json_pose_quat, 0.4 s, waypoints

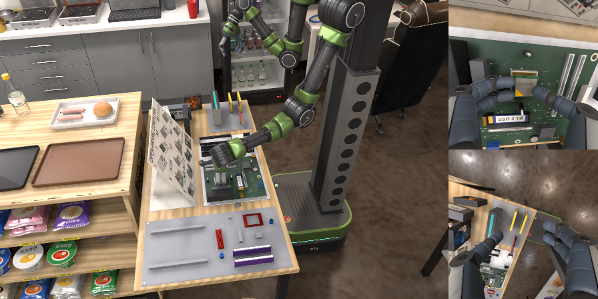R 391 -317 294, 0 0 -100, -91 -41 0, 65, tips 0 -42 145, 12 40 146, -12 40 146. L 528 313 30, 5 -11 -99, 0 -99 11, 24, tips 0 21 129, 12 -20 131, -12 -20 130. Base. Camera 577 1327 1068, -6 -75 -65, -99 11 -4
{"right": {"position": [0.391, -0.317, 0.294], "rotation": [0.000, -0.839, 0.544, 0.000], "gripper": 0.065, "thumb": [0.000, -0.042, 0.145], "index": [0.012, 0.040, 0.146], "middle": [-0.012, 0.040, 0.146]}, "left": {"position": [0.528, 0.313, 0.030], "rotation": [0.056, 0.998, 0.002, 0.025], "gripper": 0.024, "thumb": [0.000, 0.021, 0.129], "index": [0.012, -0.020, 0.131], "middle": [-0.012, -0.020, 0.130]}, "base": [0.000, 0.000, 0.000]}

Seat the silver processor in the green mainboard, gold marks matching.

{"right": {"position": [0.392, -0.316, 0.294], "rotation": [-0.002, -0.839, 0.544, 0.000], "index": [0.012, 0.041, 0.147], "middle": [-0.012, 0.041, 0.147]}, "left": {"position": [0.528, 0.315, 0.032], "rotation": [0.058, 0.998, -0.002, 0.028], "gripper": 0.009, "thumb": [0.000, 0.017, 0.128], "index": [0.012, -0.019, 0.130], "middle": [-0.012, -0.018, 0.130]}}
